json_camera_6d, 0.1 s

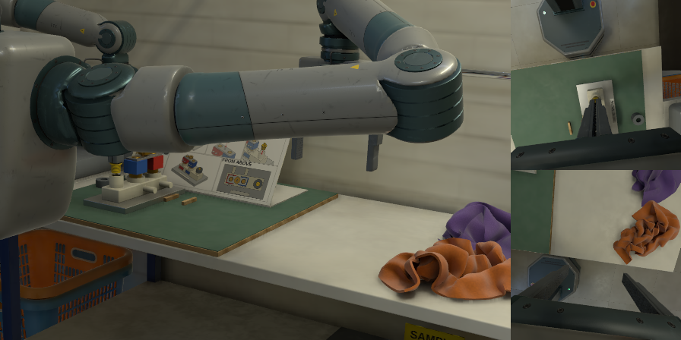R 132 -21 1327, -4 97 22, 86 15 -49, 128. L -305 -29 1714, -4 97 23, -86 -15 49, 3. Base. Camera 495, 4 -97 -23
{"right": {"position": [0.132, -0.021, 1.327], "rotation": [0.507, -0.175, 0.844, 0.861, 0.146, -0.487], "gripper": 0.128}, "left": {"position": [-0.305, -0.029, 1.714], "rotation": [-0.510, 0.177, -0.842, -0.860, -0.146, 0.490], "gripper": 0.003}, "base": [0.000, 0.000, 0.000]}

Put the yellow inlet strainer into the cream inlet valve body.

{"right": {"position": [0.132, -0.021, 1.327], "rotation": [0.507, -0.176, 0.844, 0.861, 0.145, -0.487], "gripper": 0.128}, "left": {"position": [-0.305, -0.024, 1.715], "rotation": [-0.510, 0.177, -0.842, -0.859, -0.146, 0.490], "gripper": 0.000}, "base": [0.000, 0.000, 0.000]}
